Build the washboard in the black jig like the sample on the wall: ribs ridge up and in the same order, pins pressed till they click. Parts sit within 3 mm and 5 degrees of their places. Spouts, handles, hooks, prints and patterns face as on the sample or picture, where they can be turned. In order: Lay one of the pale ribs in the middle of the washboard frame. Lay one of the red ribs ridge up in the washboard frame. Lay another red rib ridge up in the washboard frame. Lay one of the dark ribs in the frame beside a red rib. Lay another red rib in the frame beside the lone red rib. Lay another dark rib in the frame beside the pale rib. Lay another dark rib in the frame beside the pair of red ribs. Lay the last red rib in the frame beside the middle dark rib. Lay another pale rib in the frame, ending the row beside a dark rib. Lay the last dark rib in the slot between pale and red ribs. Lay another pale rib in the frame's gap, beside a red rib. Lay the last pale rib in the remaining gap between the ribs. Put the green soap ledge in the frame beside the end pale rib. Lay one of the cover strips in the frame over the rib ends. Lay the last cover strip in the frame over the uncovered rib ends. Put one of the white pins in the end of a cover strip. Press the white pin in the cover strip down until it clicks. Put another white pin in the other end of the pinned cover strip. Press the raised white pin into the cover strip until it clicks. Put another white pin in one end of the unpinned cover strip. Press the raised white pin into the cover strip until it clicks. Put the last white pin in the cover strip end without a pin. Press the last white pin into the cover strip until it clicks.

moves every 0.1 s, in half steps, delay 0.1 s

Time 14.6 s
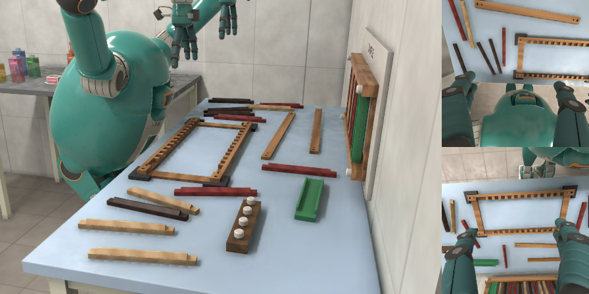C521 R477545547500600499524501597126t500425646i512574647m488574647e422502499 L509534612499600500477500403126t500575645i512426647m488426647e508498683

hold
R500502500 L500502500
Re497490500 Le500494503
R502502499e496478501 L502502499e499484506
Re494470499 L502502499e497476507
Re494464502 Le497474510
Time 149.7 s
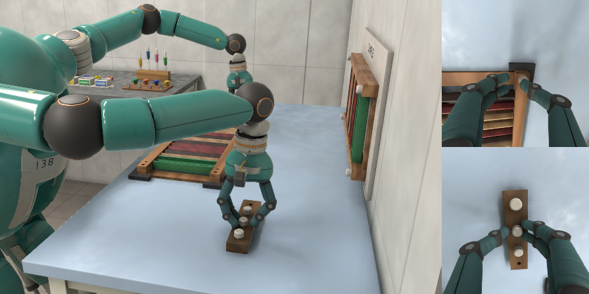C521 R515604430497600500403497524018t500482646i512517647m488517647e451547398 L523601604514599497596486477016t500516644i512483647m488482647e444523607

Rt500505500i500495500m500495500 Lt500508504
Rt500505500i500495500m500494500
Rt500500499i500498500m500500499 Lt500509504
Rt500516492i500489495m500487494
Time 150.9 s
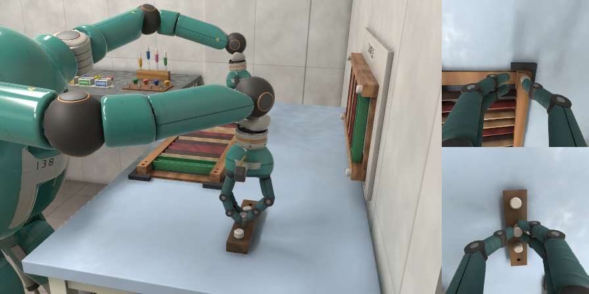C521 R516601430497600500403497524004t500490644i512511646m488511646e451545397 L522600604512599498596488476023t500522647i512483647m488482647e443523607

R486452549501500502500 L499466437502500506500t500495498
R481466570 L499478415502500506500t500493497
R479484581 L501492404501500504500t500493497
R479498585 L503500400501500504500
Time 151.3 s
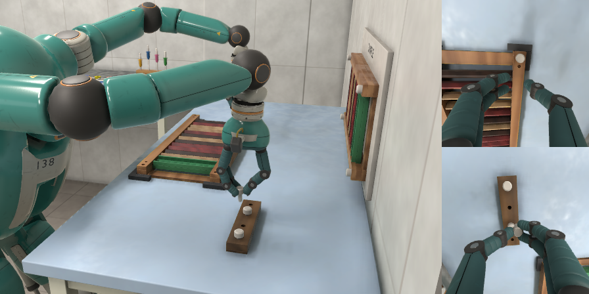C521 R513591440497600501403497524004t500490644i512511646m488511646e452540401 L523593591508600499597492476023t500522647i512483647m488482647e445521605

R479502585501500502500 L502500398501500504500
R478502587t500533477i500469482 L502500398502500506500e539492465
R478502587501500502500 L502500398500500507500
R478502587 L502500398499500506500
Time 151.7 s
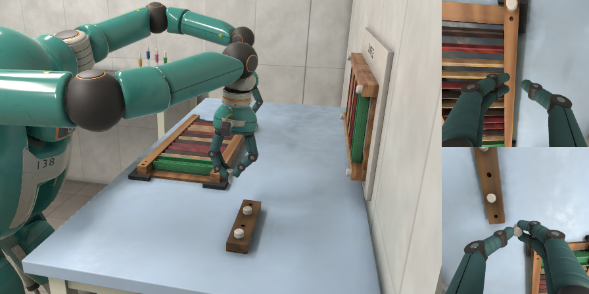C521 R509590459496600501403496524004t500490644i512511646m488511646e454540411 L523593569505600500597495476019t500519645i512483647m488482647e453520599

R478504584501500502500 L499504401501500504500
R479506581 L500504407501500504500
R479510578 L502502416
R485516562501500502500 L502502433500500503500
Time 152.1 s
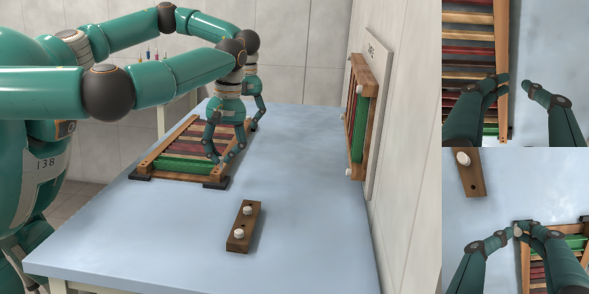C521 R504591478495600501403495524004t500490644i512511646m488511646e456540423 L523593547501600500597499476019t500519645i512483647m488482647e462520590

R488520542 L500504451
R495520523 L501506470500500503500
R499520508500500500500 L500508483e510498486
R500514500 L500508493
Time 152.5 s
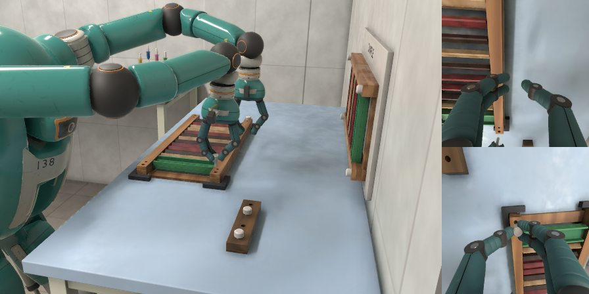C521 R502594488494600502403494524004t500490644i512511646m488511646e455541432 L523594536499600500597501476019t500519645i512483647m488482647e467521584

hold
R502502499 L500502500
hold
R500502500
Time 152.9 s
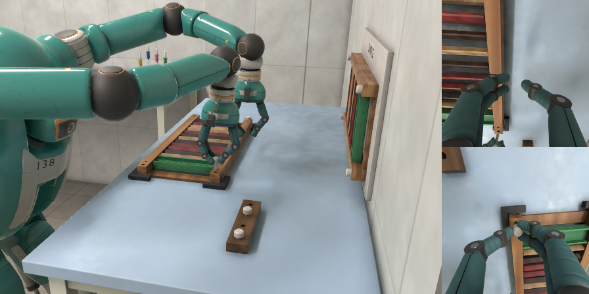C521 R502596488494600502403494524004t500490644i512511646m488511646e456542432 L523595535499600500597501476019t500519645i512483647m488482647e468521583

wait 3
R499502498
R498502497
hold
hold
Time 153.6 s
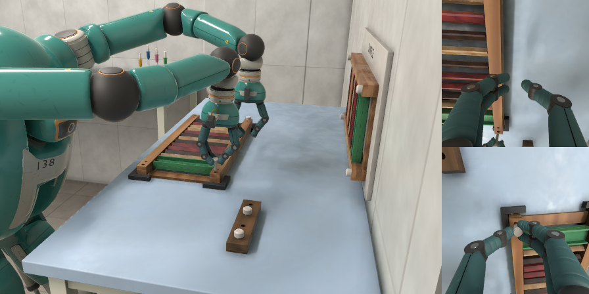C521 R501596488494600502403494524004t500490644i512511646m488511646e456543431 L523595535499600500597501476019t500519645i512483647m488482647e468521583

hold
R498506501497500500500
R498510501494500499500
R500510503t500533478i500469481m500469482
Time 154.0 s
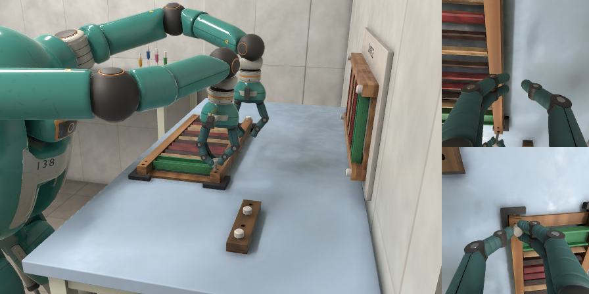C521 R501597488495600500403495524004t500490644i512511646m488511646e456543431 L523595535499600500597501476019t500519645i512483647m488482647e468521583

R501508502
R500510500
R500512500
R502516499
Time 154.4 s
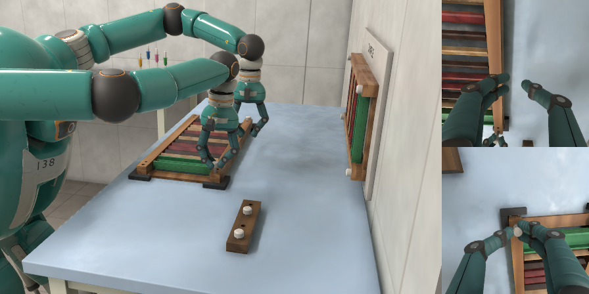C521 R501599488495600499403495525004t500490644i512511646m488511646e455544432 L523595535499600500597501476019t500519645i512483647m488482647e468521583

R502518499
R499524498
R499526498
R499522498
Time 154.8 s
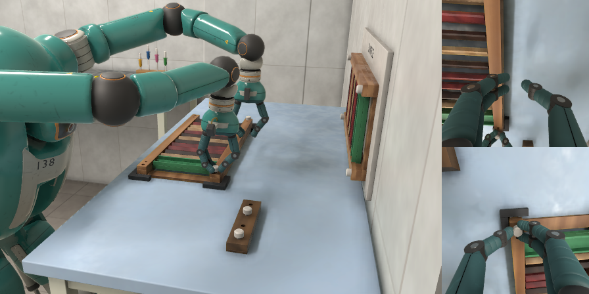C521 R502602488495600499403495524004t500490644i512511646m488511646e455545432 L523595535499600500597501476019t500519645i512483647m488482647e468521583

Rt500535476i500471484m500470484
hold
hold
R499514498t500527483i500477489m500477489
R499506498t500510496i500492497m500492497
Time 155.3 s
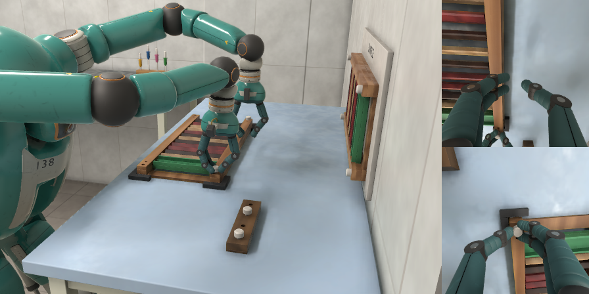C521 R502602488495600500403495524004t500490644i512511646m488511646e455545432 L523595535499600500597501476019t500519645i512483647m488482647e468521583

R499504498t500499500i500501500m500501500
R499502498t500498500i500502500m500502500
R499496498498500494500t500497500i500503500m500503500
R497488500496500488500
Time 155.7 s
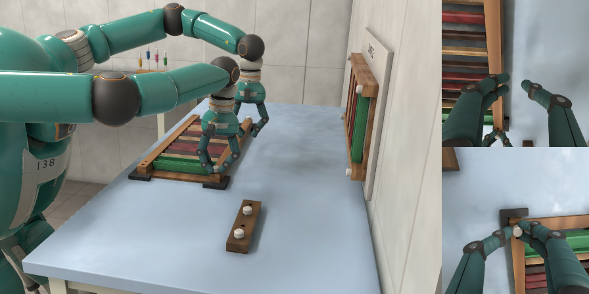C521 R502602488495600499403495524009t500487645i512513646m488513646e455545432 L523595535499600500597501476019t500519645i512483647m488482647e468521583

R496482501498500487500i500502500
R490482502499500488500m500501499
R479488505499500488500t500499500i500501500m500501500
R473492507499500488500t500498500i500502500m500502500
